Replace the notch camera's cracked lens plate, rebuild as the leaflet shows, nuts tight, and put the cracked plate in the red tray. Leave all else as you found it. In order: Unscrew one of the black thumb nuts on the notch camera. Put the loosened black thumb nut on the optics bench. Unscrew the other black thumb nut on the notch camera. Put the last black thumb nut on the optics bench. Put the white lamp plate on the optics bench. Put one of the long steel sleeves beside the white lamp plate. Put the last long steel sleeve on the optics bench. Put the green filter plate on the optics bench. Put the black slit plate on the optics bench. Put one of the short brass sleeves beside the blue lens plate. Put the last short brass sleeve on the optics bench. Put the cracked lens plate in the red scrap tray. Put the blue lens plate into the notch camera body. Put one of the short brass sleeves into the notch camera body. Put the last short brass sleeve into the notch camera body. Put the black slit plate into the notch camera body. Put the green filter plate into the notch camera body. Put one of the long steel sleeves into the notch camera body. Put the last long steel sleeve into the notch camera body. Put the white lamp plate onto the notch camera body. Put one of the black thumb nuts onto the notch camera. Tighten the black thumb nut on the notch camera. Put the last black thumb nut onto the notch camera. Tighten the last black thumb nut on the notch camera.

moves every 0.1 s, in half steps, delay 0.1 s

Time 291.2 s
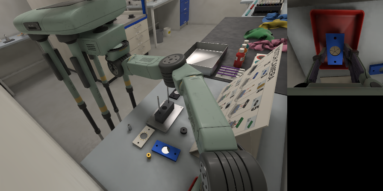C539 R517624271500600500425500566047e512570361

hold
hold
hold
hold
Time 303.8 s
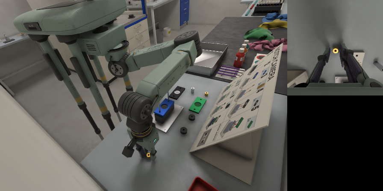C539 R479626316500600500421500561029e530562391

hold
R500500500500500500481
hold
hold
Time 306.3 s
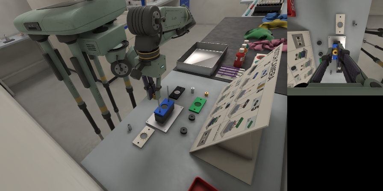C539 R492585353500600499420501560013e532549431

R505516513
R502508501
hold
hold
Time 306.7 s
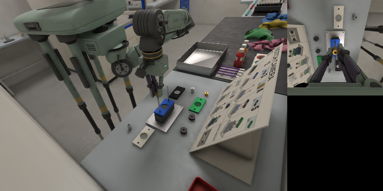C539 R494588358500600500420500561013e533552436

hold
R500502500
R500506500
R500510500
R500512500
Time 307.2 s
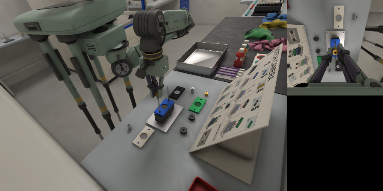C539 R494589358500600500420500561013e533552436

R500512500
R500512500
R500510500
R500510500
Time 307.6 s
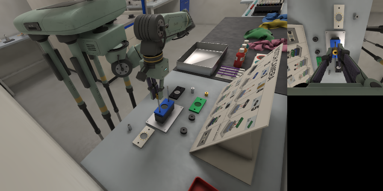C539 R494591358500600500420500560013e534553436

R500510500
hold
hold
hold
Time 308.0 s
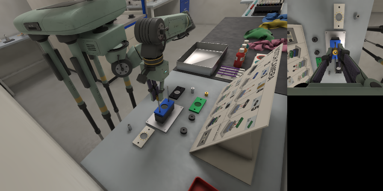C539 R494593358500600500420500560013e534554436

R500514500
R500532500
R500550500e511528500
R500560500
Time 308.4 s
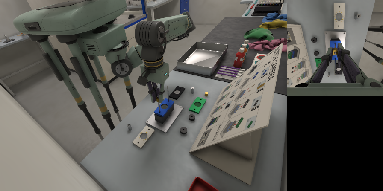C539 R494596358500600500420500560013e534556436

R500562500
R500554500
R500538500
R500520500
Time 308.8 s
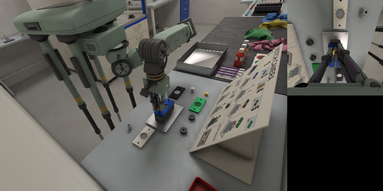C539 R494609358500600500420500560013e536562436

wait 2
R500500500
hold
R500500500500500500514
hold
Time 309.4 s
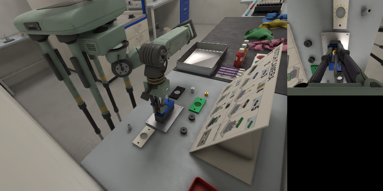C539 R494611358500600500420500560013e537563437

hold
hold
hold
hold
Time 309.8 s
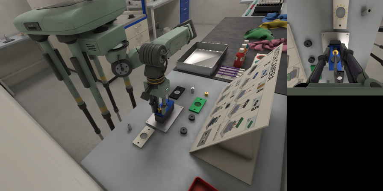C539 R494611358500600500420500560028e537563437

R500498500
R500482500
R500458500
R500420500
R504388502
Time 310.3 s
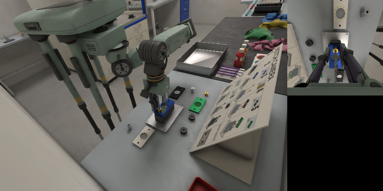C539 R494607358500600500420500560028e536561437

R520384510
R542396524
R574442541e489496554
R601488554e486508583
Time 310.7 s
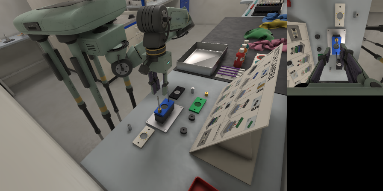C539 R500582361500600499420500561028e532553442

R611526561e478510601
R609548560e475516598
R604564558e471516586
R603574555e479530572
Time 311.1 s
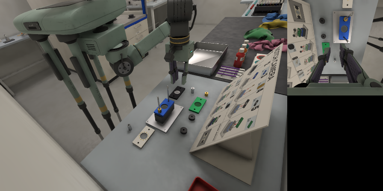C539 R520587372499600500420500560028e529555457

R597574553e478522560
R599576554e478520554
R597576555
R588572549
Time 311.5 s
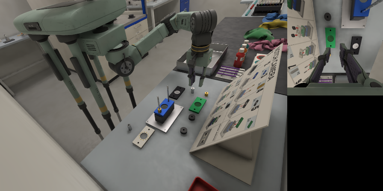C539 R541602384499600500420499560028e524560470

R565564535
R541552521
R521534511
R507516503
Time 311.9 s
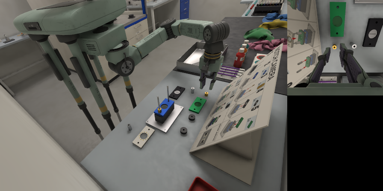C539 R556616392499600500420499560028e524568475

hold
hold
hold
R500520500500502500500
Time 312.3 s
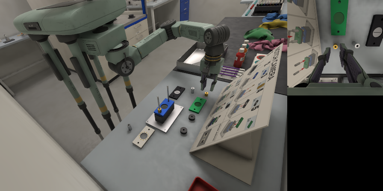C539 R556618392500600500420500560028e524569475

R500538500
R500546500
R500542500
R500526500
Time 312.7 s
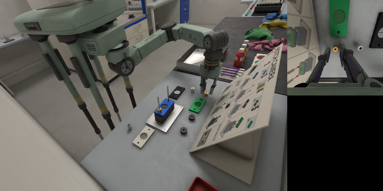C539 R556624392500600500421500561028e524573476

R500510500
hold
R500500500501500498482
hold
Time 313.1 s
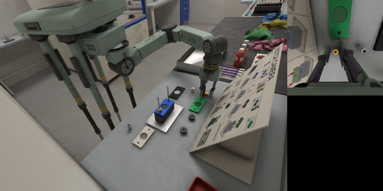C539 R556627392500600500421500561028e524574476

hold
hold
hold
hold
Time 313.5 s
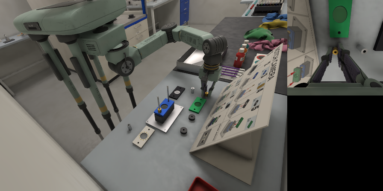C539 R556627392500600500421500561014e524574476

hold
R500500500500500500496
R500500500500500500504
hold
hold
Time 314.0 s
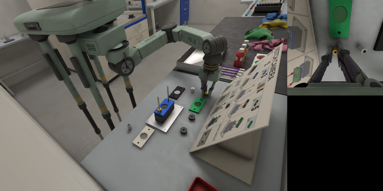C539 R556627392500600500421500561014e524574476

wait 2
R500488500
R496472498
R475444492
R449422481
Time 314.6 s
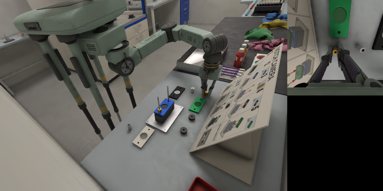C539 R556625392500600500421500561013e524573476

R431410474
R421412470499500502500
R420414469
R415412470
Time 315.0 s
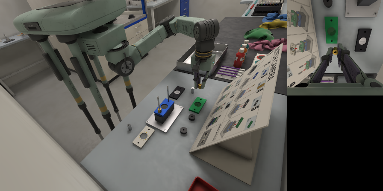C539 R543607387501600500421501561013e523562474

R411414468
R409420465
R407442464
R405464463
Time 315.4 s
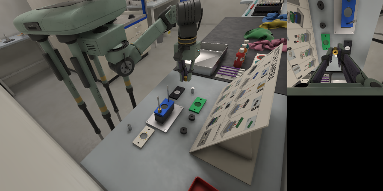C539 R525589380501600500421501561013e521550468

R416492468499498502500e514490460
R436514476e525512465
R465522486
R489514495
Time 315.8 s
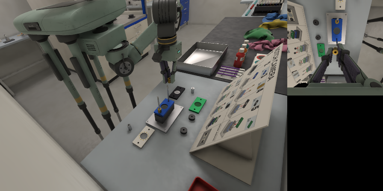C539 R507586373501600500420501561013e523546460

R498506499
hold
hold
hold
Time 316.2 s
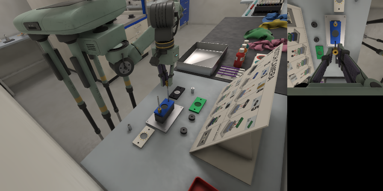C539 R506588373500600500420500560013e524547459

R502502501
R502508501
R500512500
R500512500
R500510500
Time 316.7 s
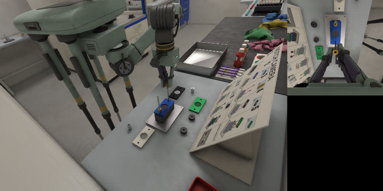C539 R506590373500600500420500561013e524548459

R500510500
R500512500
R500512500
R500508500
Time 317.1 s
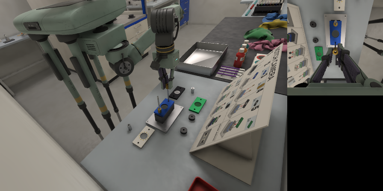C539 R506592373500600500420500560013e525549460

hold
hold
hold
R500516500
R500534500
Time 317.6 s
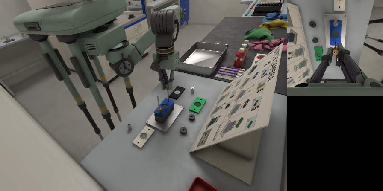C539 R506593373500600500420500560013e525549460

R500550500
R499558502
R499560502
R500554500500500500500
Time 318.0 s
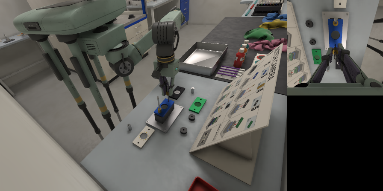C539 R506603373500600500420500560013e526553460

R500536500
R500520500
hold
R500502500
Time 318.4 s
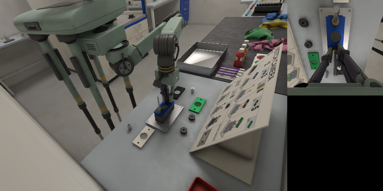C539 R506611373500600500420500560013e528556461

hold
hold
R500500500500500500514
hold
hold
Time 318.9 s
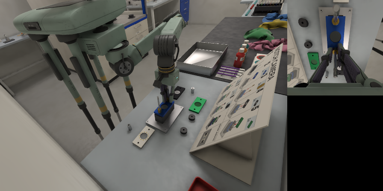C539 R506611373500600500420500560017e528556461

hold
hold
hold
R500490500
R500472500
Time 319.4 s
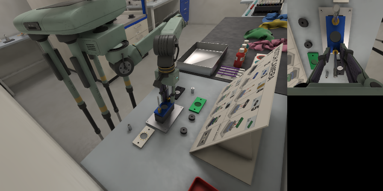C539 R506611373500600500420500560028e528556461

R507462514500500500532
R518466535
R531486562
R542514586
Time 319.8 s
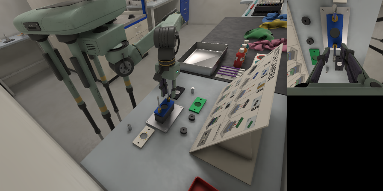C539 R508605376500600500420500560035e526555464

R549534598
R549544598502502501500e436542597
R539546579e433514579
R527544556
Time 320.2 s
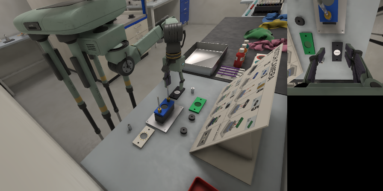C539 R518612398499600500421500561060e511566489

R514534529
R506520511
hold
hold
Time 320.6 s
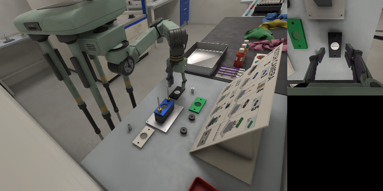C539 R521618404499600500421500561060e508569492

hold
R501520498
R500540500
R500546500
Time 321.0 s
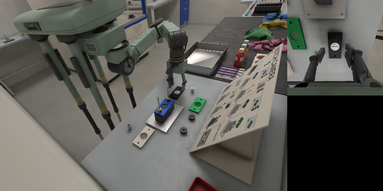C539 R521620404500600500421500561060e509570492

R500542500
R500526500
hold
R500500500
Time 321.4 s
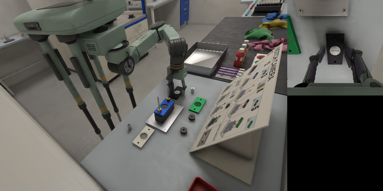C539 R521628404500600500421499561060e509574493

R500500500500500500479
hold
hold
hold
hold
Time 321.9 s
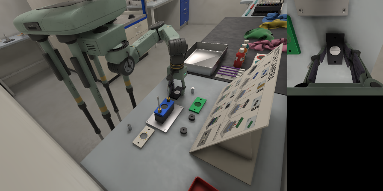C539 R521628404500600500421500561049e509574493

hold
hold
hold
hold
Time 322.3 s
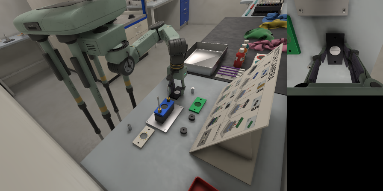C539 R521628404500600500421500561047e509574493

hold
R500488500
R498470499
R497436497
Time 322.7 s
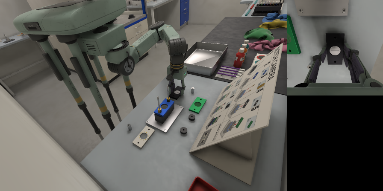C539 R521627404500600500421500561047e509574493

R496406490
R487392473
R477390456500500500500
R469394444
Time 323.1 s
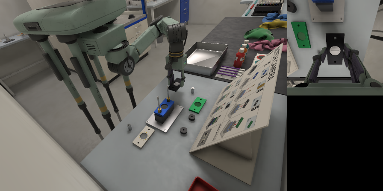C539 R519609401500600500421500561047e510564490

R465400438
R460414428
R454428416500498500500e527436412
R450460410e543464401
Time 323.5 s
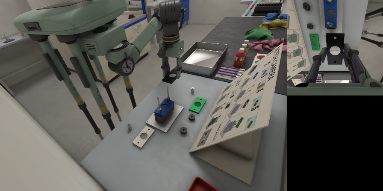C539 R512588388500600500421500561047e515548476

R450490410e554494395
R456516422e551514406
R467528439e544526423
R483526467e528526458
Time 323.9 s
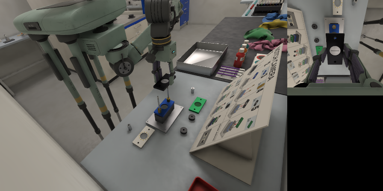C539 R502584370500600501420500560047e524544454

R496516490
R500508500
R499502502
hold
